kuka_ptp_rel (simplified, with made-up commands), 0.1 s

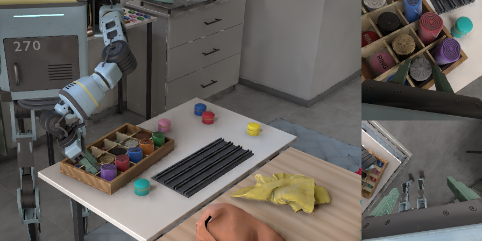R joints 100 42 -62 115 -79 115 -105, 385 -197 371, 0 0 -100, 0 -100 0, 110. L joints 92 4 -116 69 75 -93 -23, 487 132 53, 3 57 -82, 100 -6 0, 51. Torso joints 499. Base. Camera 2035 0 1025, -86 24 -46, 25 97 3

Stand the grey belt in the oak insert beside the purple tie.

L: GRIP(51.0)
